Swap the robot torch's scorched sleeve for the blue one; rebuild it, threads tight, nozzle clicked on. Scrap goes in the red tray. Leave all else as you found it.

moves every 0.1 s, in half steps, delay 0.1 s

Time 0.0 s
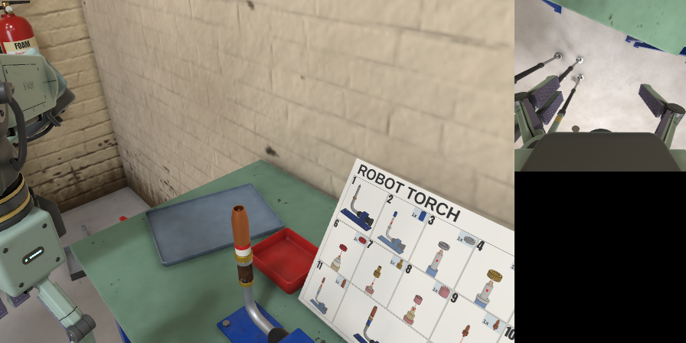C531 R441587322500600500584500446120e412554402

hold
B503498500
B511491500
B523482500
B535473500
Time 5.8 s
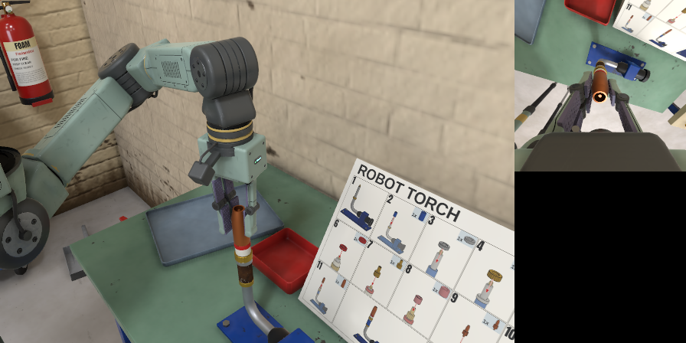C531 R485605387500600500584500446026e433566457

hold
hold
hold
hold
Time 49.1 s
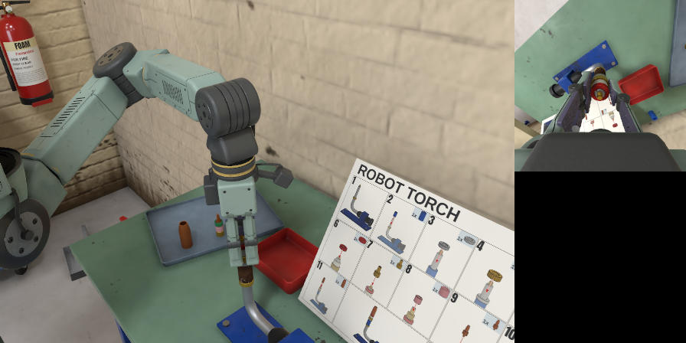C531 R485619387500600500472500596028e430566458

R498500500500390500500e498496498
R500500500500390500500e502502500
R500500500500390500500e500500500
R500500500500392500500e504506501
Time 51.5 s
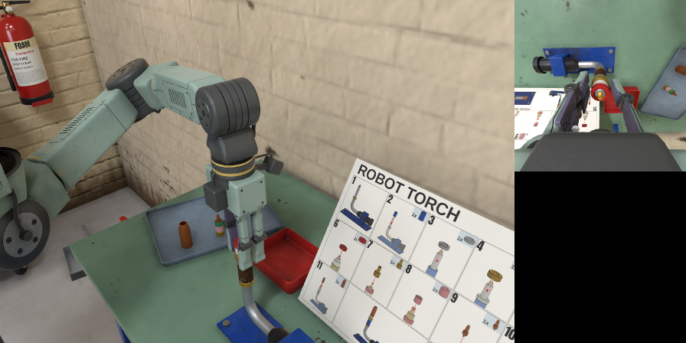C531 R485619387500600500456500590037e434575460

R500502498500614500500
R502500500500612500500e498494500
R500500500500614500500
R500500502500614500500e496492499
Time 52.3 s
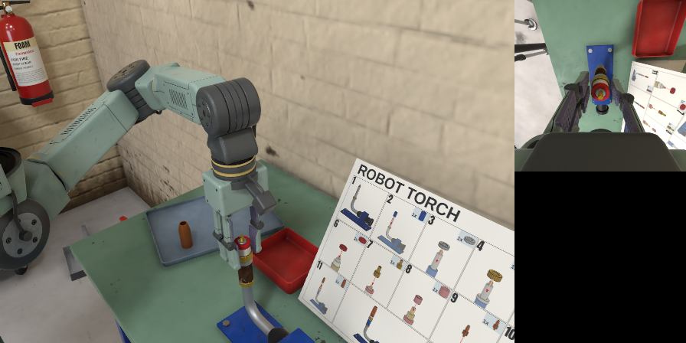C531 R485619387500600500592500540037e434575460

R500500500500612500500e502506500
R500500502500612500500e496496501
R500500500500612500500e502504500
R500500500500612500500e498496500
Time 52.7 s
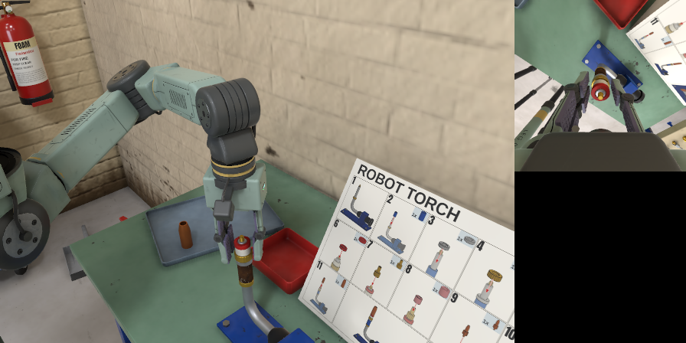C531 R485619387500600500593500462037e434575460

R500500498500612500500e504508501
R500500500500614500500e498496500
R500500500500614500500e498498502
R500500500500612500500e496490499
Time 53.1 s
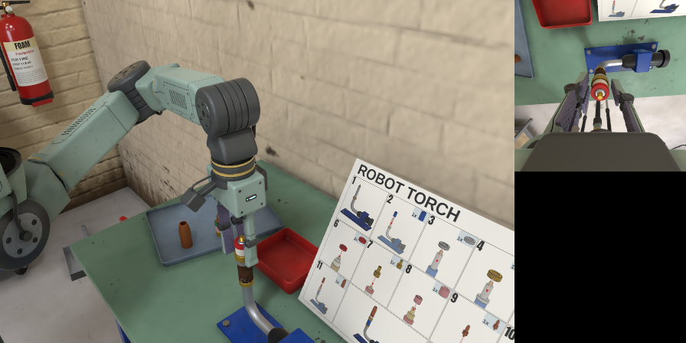C531 R485619387500600500537500407037e434575460

R500500500500614500500e500500500
R500500500500614500500e498496500
R500500500500614500500
R500500500500604500482
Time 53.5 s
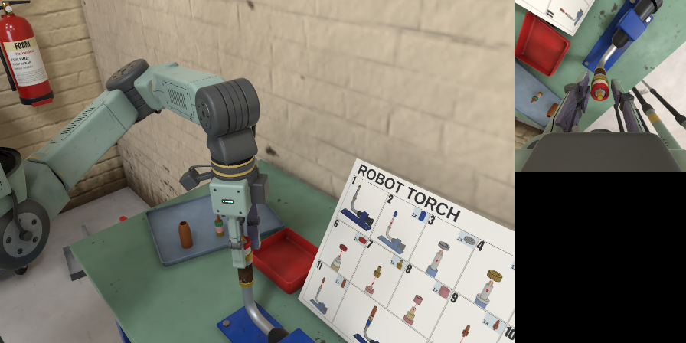C531 R485619387500600500458500409037e434576460

R500500500500570500500
R500500500500532500500
hold
R500500500500492500500
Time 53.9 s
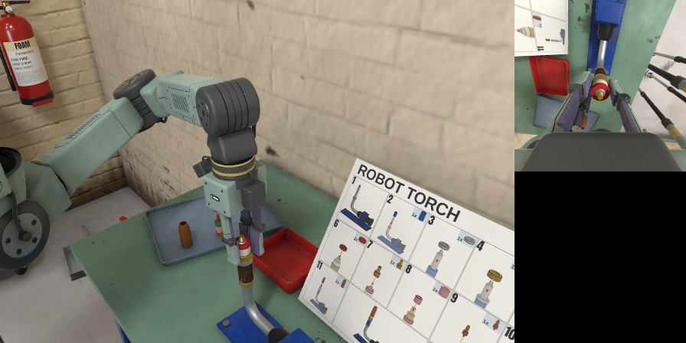C531 R485619387500600500431500427028e436580460

R500500500500452500500
R500500500500412500500e480456498
R500500500500392500500
R500500500500390500500
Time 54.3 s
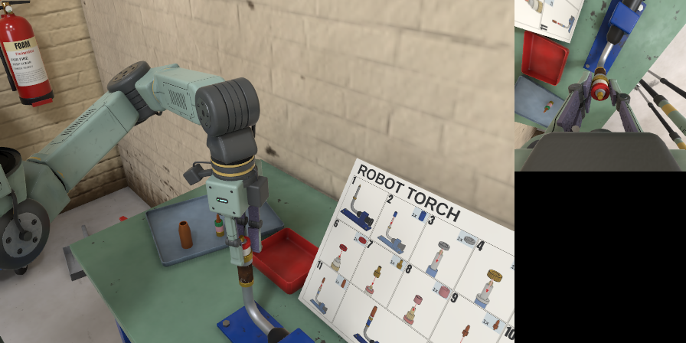C531 R485619387500600500476500403028e433573460

R500500500500386500500
R500500500500386502500e487466493
R500500500500388502500e493482496
R500500500500386500500e502502500
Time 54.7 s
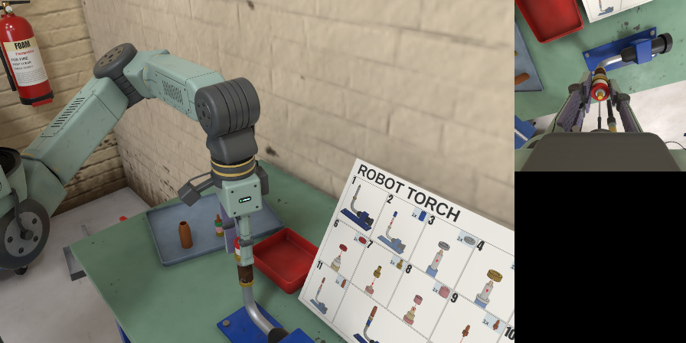C531 R485619387500600500553500415028e430566458

R500500500500388500500e502504500
R500500500500386500500e502504500
R500500500500388500500e498494498
R500500500500388500500e500498500
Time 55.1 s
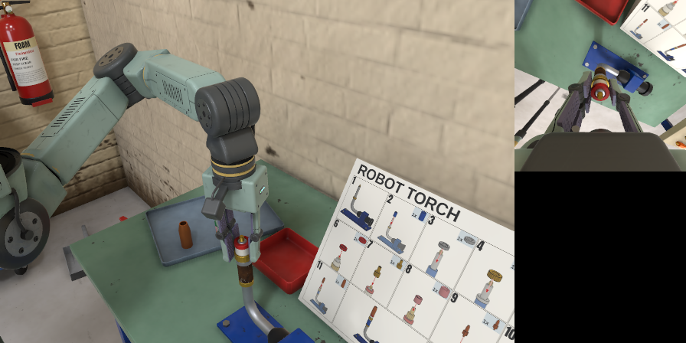C531 R485619387500600500598500480028e430566458

R500500500500386500500e502504500
R500500500500388500500e500500500
R500500500500388500500e498498500
R500500500500388500500e496492499
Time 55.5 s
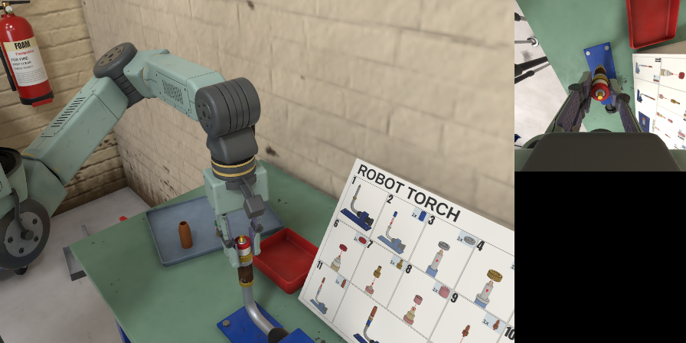C531 R485619387500600500582500557028e430566458

R500500500500388500500e502504502
R498500500500388500500e502504502
R500500500500388500500e502506502
R498500500500386500500e496494499
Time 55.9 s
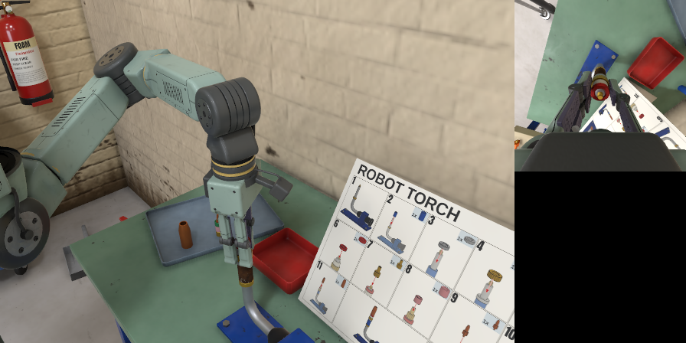C531 R485619387500600500517500599028e430566458

R500500500500386500500e498498500
R500500500500388500500e500504502
R500500500500388500500e500502502
R500500500500388500500e502506502
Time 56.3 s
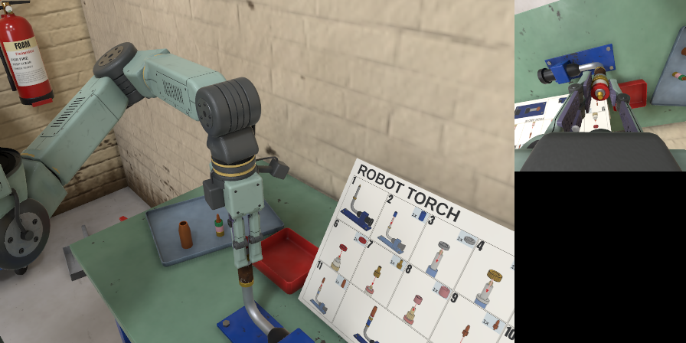C531 R485619387500600500441500581028e430566458

R500500500500384500500e496492499
R500500500500386500500e498500502
R500500500500386500500e494488499
R500500500500396500500
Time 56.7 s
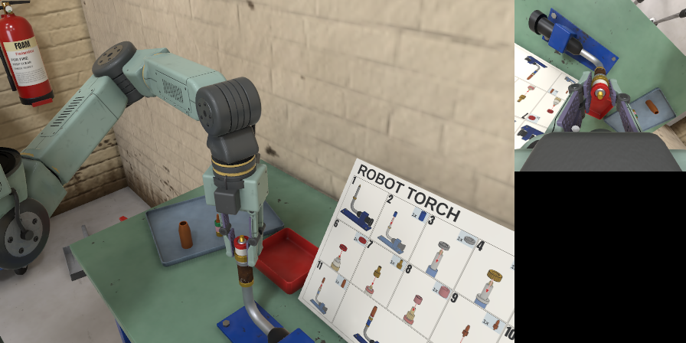C531 R485618387500600500401500512028e430565458

R500500500500432500500
hold
R500500500500496500500
hold
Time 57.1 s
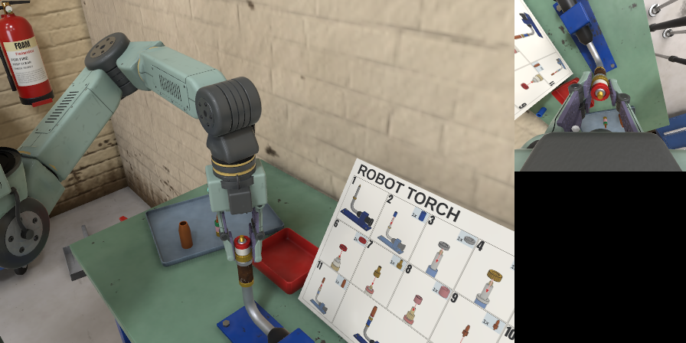C531 R485618387500600500402500482028e428561457

R500500500500500500514
R500500500500500500508
hold
hold
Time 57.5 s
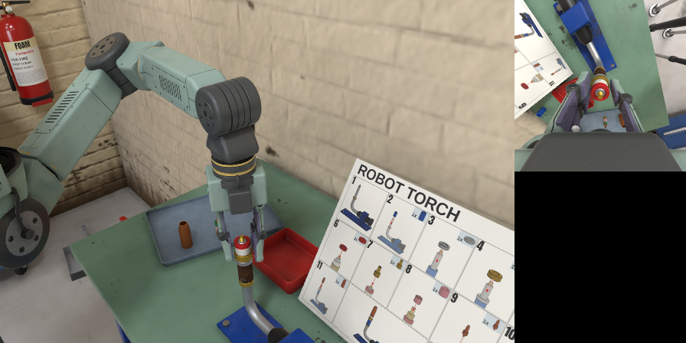C531 R485618387500600500402500482036e428561457

R500500500500508500500
R500500500500544500500e511526506
R500500500500584500500
R500500500500608500500
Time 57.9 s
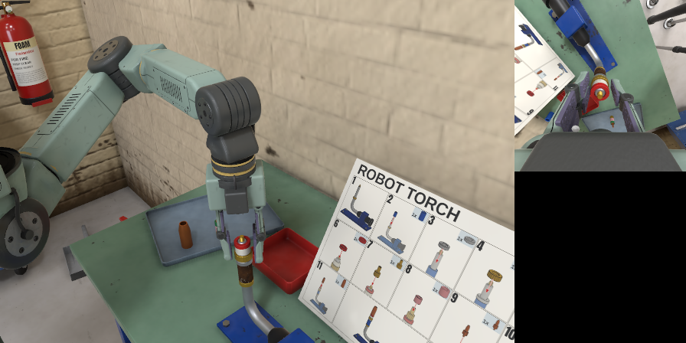C531 R485618387500600500401500512036e430566458

R500500500500612500500e525552509
R500500498500612500500
R500502500500614500500e512524503
R500500500500614500500
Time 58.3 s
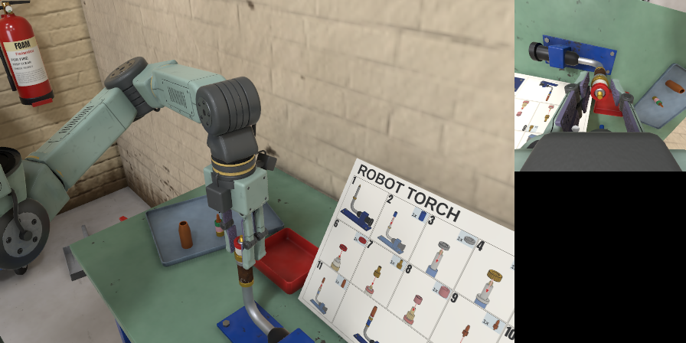C531 R485619387500600500439500580036e434574460

R500500500500612500500e498496500
R500500500500612500500
R500500500500612498500e496492499
R500500500500614500500e500502502
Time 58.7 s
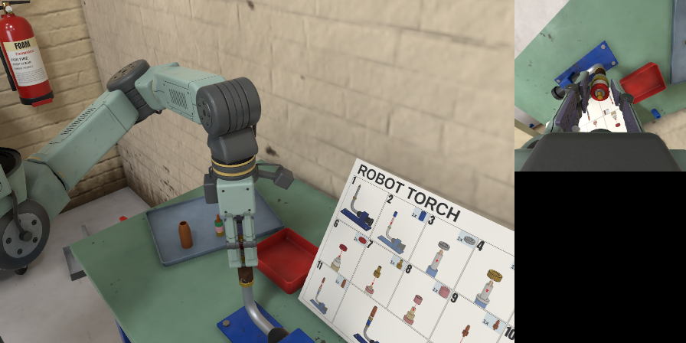C531 R485618387500600500514500599036e434575460

R500500500500614500500e496490499
R500500500500612500500
R500500500500612500500e498498502
R500500500500614500500e502504500
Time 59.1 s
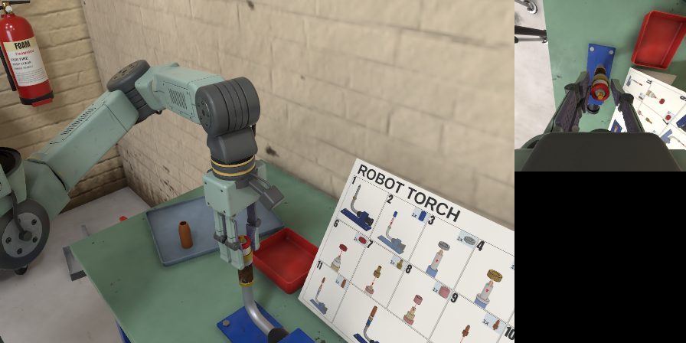C531 R485618387500600500582500558036e434576460

R500500500500614500500e496492499
R500500500500612500500e502506500
R500500500500610500500e498496500
R500500500500614500500e500500500
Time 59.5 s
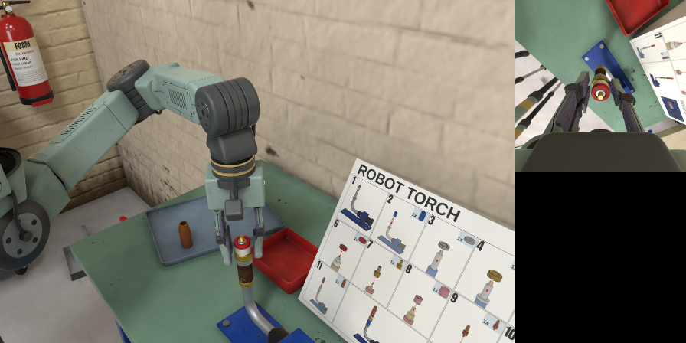C531 R485618387500600500598500482036e434575460

R500500500500614500500e496490499
R500500500500610500500e500500500
R500500500500612500500e498496500
R500500500500614500500e502506500
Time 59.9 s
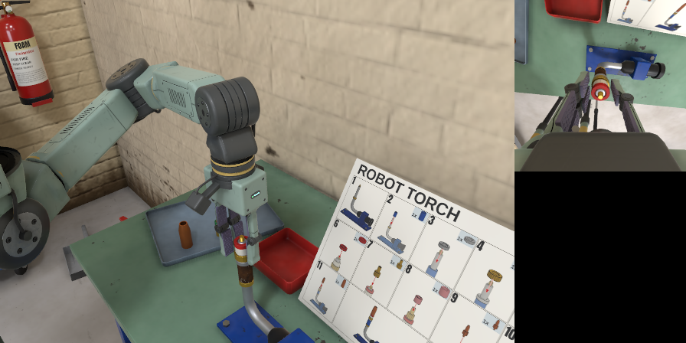C531 R485618387500600500554500416036e434575460

R500500500500610500500e498496500
R500500500500612500500e502504500
R500500500500612500500e500500500
R500500500500616500500
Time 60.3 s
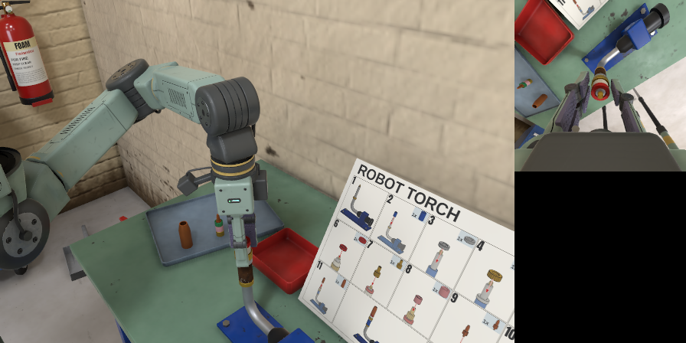C531 R485618387500600500478500402036e434575460

R500500500500606500482e514530501
R500500500500572500500
R500500500500532500500
hold
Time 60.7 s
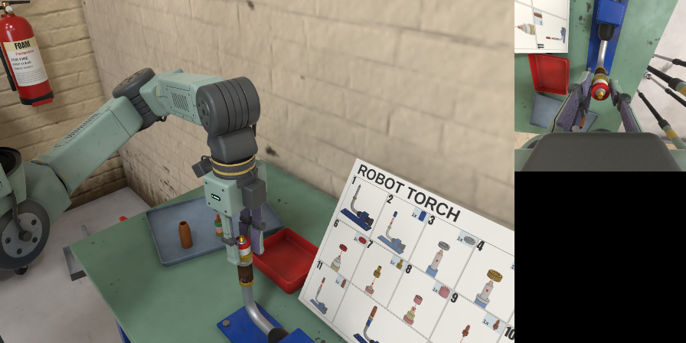C531 R485618387500600499432500427029e436580460

R500500500502492500500
R500500500502452500500
R500500500500412500500
R500500500500392500500
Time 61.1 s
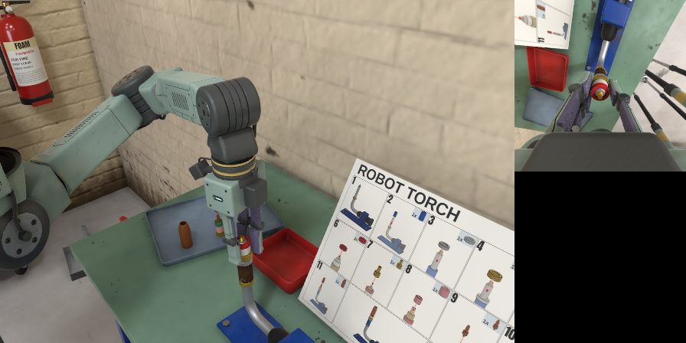C531 R485618387500600500457500410028e435576460

R500500500500386500500e475446495
R500500500500386500500
R500500500500388500500e485466495
R500500500500388500500e493484496
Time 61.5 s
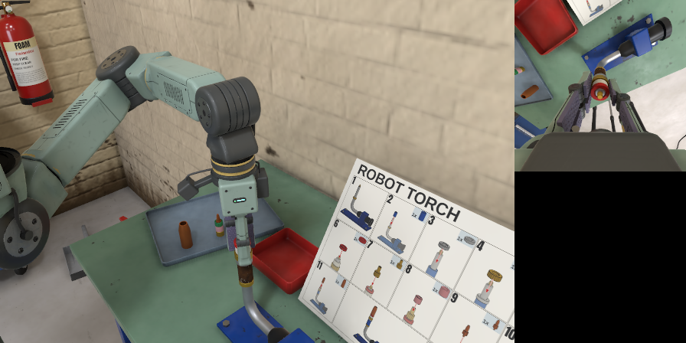C531 R485618387500600500535500406028e430567459

R500500500500386500500e502504500
R500500500500388500500e498496500
R500500500500388500500e500500500
R500500500500386500500e498496500
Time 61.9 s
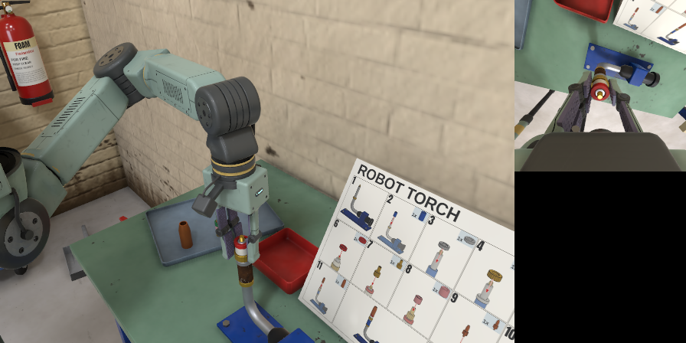C531 R485618387500600500592500460028e430566458

R500500500500386500500e502504500
R500500500500388500500e502506502
R498500500500388500500e500500500
R498500500500386500500e498496500
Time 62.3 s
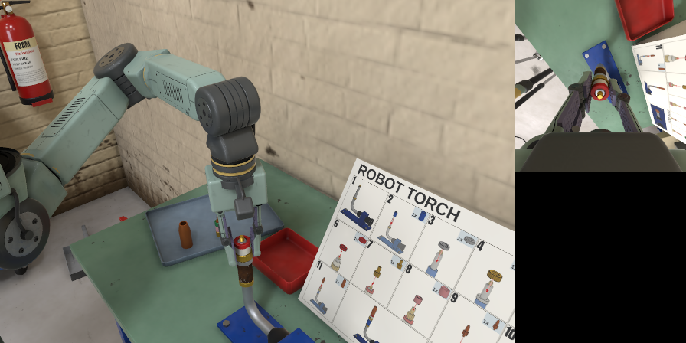C531 R485618387500600500592500538028e430566458

R498500500500386500500e496494499
R498500500500388500500e502506502
R498500500500386500500e496494499
R498500500500386500500e500500500
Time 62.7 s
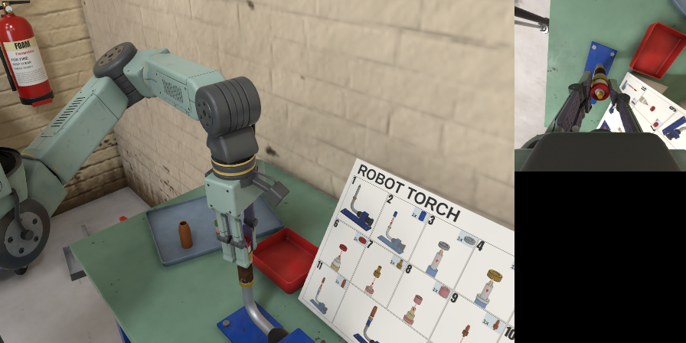C531 R485618387500600500527500596028e430566458

R498500500500388500500e498498500
R498500500500384500500e502504502
R498500500500388500500e502506502
R498500500500386500500e500500500
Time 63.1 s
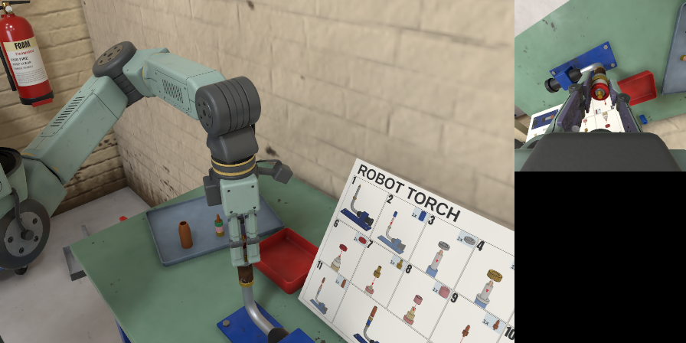C531 R485618387500600500458500591028e430566458

R498500500500386500500e498498500
R500500500500386500500e496494499
R500500500500386500500e502504502
R500500500500386500500e496492499
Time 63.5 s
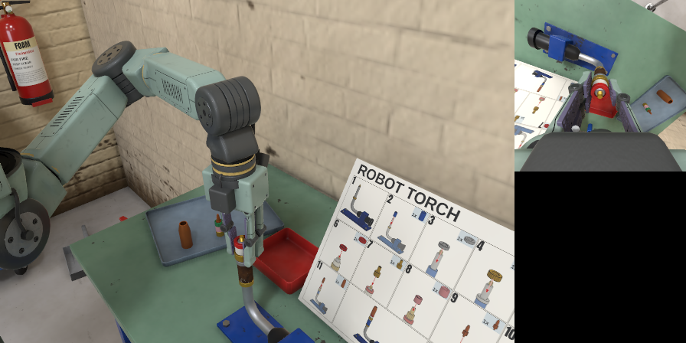C531 R485618387500600500405500532028e430566458

R500500500500394500500
R500500500500430500500
R500500500500474500500
hold
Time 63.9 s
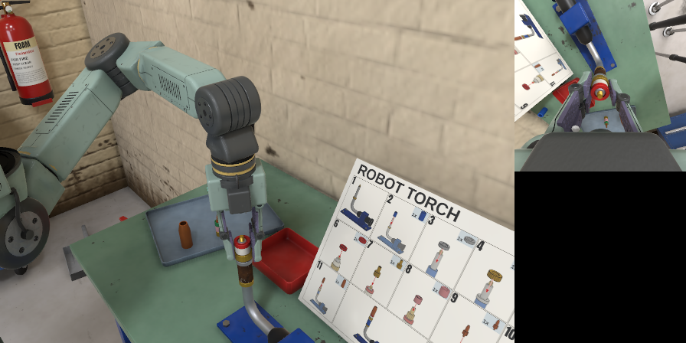C531 R485618387500600500402500482028e428561457

hold
R500500500500500500514
R500500500500500500509
hold
